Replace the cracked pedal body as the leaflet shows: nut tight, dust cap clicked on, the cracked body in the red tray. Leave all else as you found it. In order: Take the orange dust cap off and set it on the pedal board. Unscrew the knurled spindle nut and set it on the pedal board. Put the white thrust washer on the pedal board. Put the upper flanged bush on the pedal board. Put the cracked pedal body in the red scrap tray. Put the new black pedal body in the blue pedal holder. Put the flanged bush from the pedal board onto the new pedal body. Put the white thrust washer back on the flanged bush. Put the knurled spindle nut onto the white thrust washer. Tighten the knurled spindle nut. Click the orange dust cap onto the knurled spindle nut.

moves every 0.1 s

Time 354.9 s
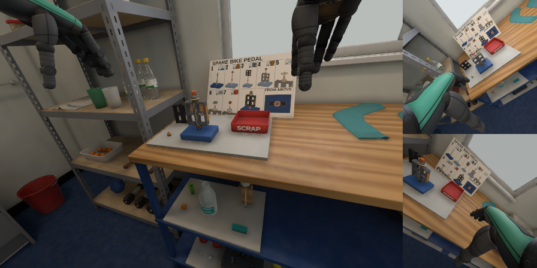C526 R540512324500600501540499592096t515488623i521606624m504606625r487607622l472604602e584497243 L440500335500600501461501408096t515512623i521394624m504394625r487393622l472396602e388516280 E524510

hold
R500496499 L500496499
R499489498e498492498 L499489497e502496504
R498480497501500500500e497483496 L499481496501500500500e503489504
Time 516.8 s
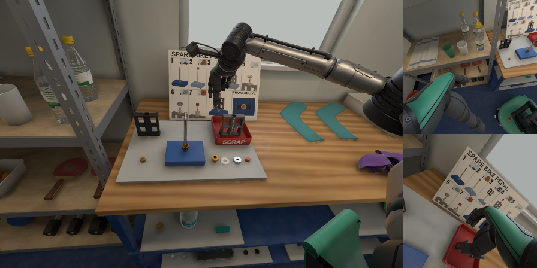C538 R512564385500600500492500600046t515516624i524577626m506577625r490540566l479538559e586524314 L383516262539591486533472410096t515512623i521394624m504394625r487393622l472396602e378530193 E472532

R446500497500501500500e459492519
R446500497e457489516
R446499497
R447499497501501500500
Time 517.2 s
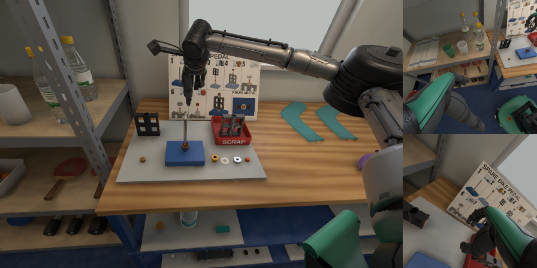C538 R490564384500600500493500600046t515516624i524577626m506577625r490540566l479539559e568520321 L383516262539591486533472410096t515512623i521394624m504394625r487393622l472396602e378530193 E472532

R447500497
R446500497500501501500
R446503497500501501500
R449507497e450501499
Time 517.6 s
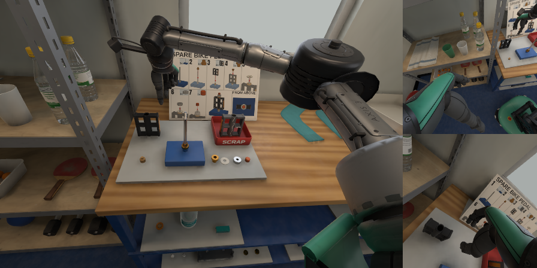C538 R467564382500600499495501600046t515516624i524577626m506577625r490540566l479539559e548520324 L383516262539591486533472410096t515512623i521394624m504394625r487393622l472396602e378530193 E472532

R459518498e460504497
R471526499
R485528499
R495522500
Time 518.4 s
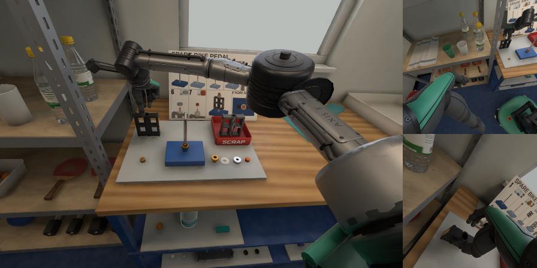C538 R454577382500600500496500600046t515516624i524577626m506577625r490540566l479539559e534525323 L383516262540591486533472410096t515512623i521394624m504394625r487393622l472396602e378530193 E472532

R500500500500499500500
hold
hold
hold
R503505498500498501500t500505500i500495500m500495500
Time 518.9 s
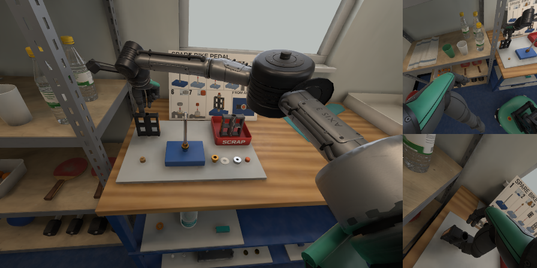C538 R454577382500600500495500600046t515516624i524577626m506577625r490540566l479539559e534525323 L383516262540591486533472410096t515512623i521394624m504394625r487393622l472396602e378530193 E472532

R505511496499496501500
R505515497t500505500i500495500m500495500
R503515498500498500500t500504500i500495500m500495500
R502512499t500504500i500494500m500495500
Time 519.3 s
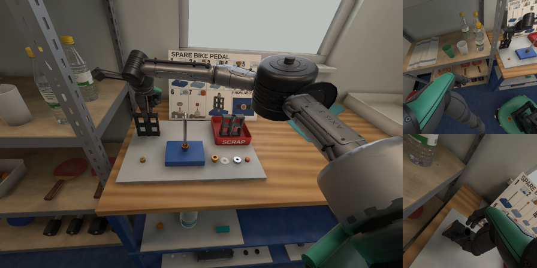C538 R455582381499600499491500600035t515521624i524572626m506572625r490540566l479539559e537527324 L383516262540591486533472410096t515512623i521394624m504394625r487393622l472396602e378530193 E472532

R501507500t500504500i500494500m500495500
R500503500t500504500i500494500m500495500
Rt500504500i500494500m500495500
Rt500505500i500494500m500495500
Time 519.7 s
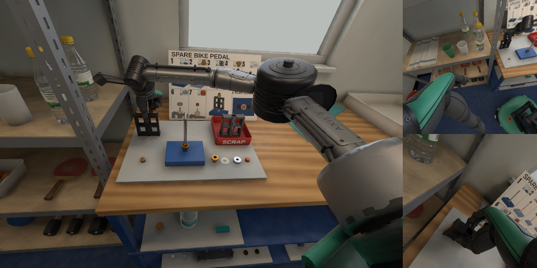C538 R455584381500600500490500600023t515526625i524564626m506565625r490540566l479539559e538528324 L383516262540591486533472410096t515512623i521394624m504394625r487393622l472396602e378530193 E472532

Rt500502500i500499500m500495500
Rt499500500m500495500
Rm500495500
Rt500503499i500497499m500499500
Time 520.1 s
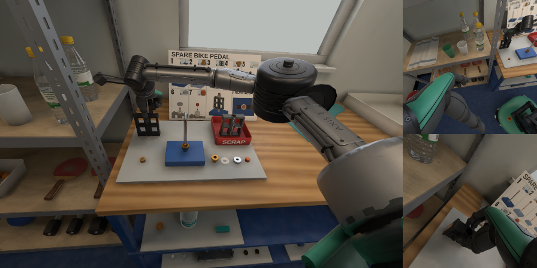C538 R455584381500600500490500600019t515526625i524563626m506559626r490540566l479539559e538528324 L383516262540591486533472410096t515512623i521394624m504394625r487393622l472396602e378530193 E472532

Rt501510498i499495499m500499499r500500499
Rt501514497i499493498m500497498r500500497l501500497
Rt501516496i499491498m500494497
Ri499491497r500500497
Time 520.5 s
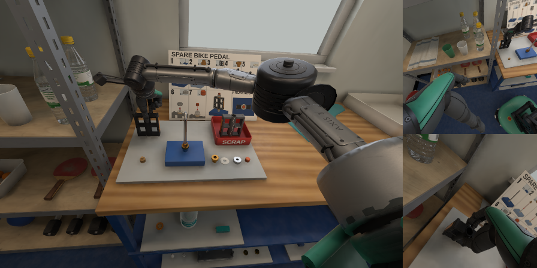C538 R455584381500600500490500600016t515529624i524562626m506559625r490540564l479539557e538528324 L383516262540591486533472410096t515512623i521394624m504394625r487393622l472396602e378530193 E472532

Rt502514496r500500497l501500498
Ri498491497r500500497l501500498
Rr500500497l500500498
R500498499r500500497l500500498
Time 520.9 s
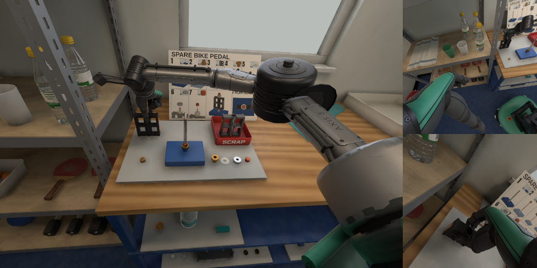C538 R455584381500600500490500600016t515529624i524562626m507558625r490540560l479539554e538528324 L383516262540591486533472410096t515512623i521394624m504394625r487393622l472396602e378530193 E472532

R500492499
R500483500r500501498l500501498
R501476500
R502470499e503484498
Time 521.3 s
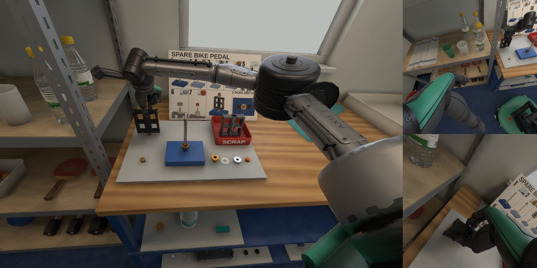C538 R455579381499600500490500600016t515529624i524562626m507558625r491541558l479540552e538526324 L383516262540591486533472410096t515512623i521394624m504394625r487393622l472396602e378530193 E472532

R505462497t503516495i498490497m499493497r499501499l500501499
R508453494t503518494i498489496
R512449491t503520494i498488496m499492496l500501499
R515448489i498487496r500501499
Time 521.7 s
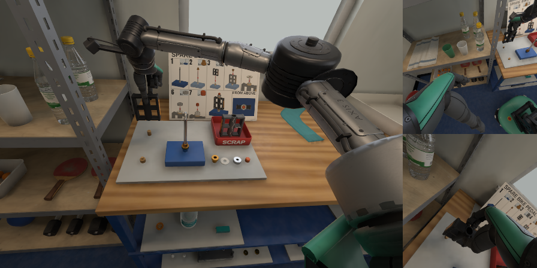C538 R458561378499600500490500600015t515530624i524562626m506558625r490541557l478541551e542518323 L383516262540591486533472410096t515512623i521394624m504394625r487393622l472396602e378530193 E472532

R517448488l500501500e515477495 Le500501500
R519449486r500502499e516476494
R525456482
R533465477
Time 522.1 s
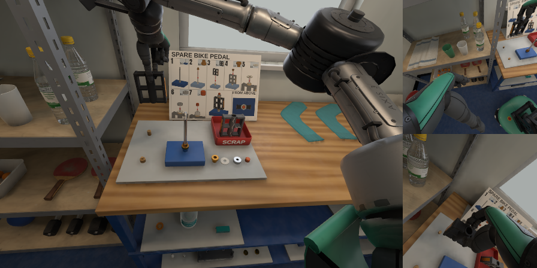C538 R467541372499600500490500600015t515530624i525562626m506557624r490543556l478542551e550510321 L383516262540591486533472410096t515512623i521394624m504394625r487393622l472396602e378530193 E472532

R540478472
R543491469
R542500469
R538502472499500499500e540504490
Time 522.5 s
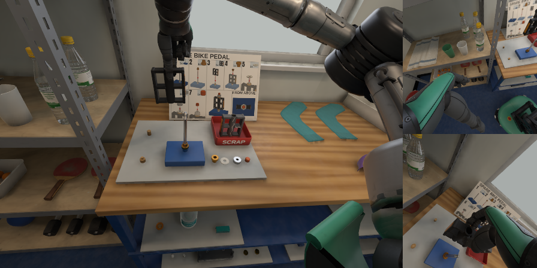C538 R483536361499600501491499600015t515530624i525562626m506557624r490543556l478542551e567510318 L383516262540591486533472410096t515512623i521394624m504394625r487393622l472396602e378530193 E472532

R529502479
R520502485
R510501492499501499500
R504501497
